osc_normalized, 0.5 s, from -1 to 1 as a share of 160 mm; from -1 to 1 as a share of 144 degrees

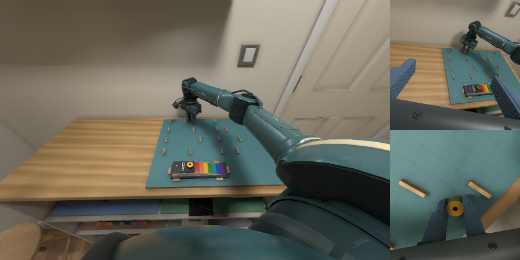R 626 -331 29, 0 -1 -100, 96 29 -1, 22. L 344 134 422, 63 -66 -41, -72 -70 3, 110. Base. Head -31 40. Camera 103 -44 467, 66 -39 -64, -51 -86 0

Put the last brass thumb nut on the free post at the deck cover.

[-0.226, 0.190, 0.337, -0.001, -0.001, 0.129, 0.83, 0.000, 0.000, 0.000, 0.000, 0.000, 0.000, -1.00, 0.000, 0.000, 0.000, 0.000, 0.000]
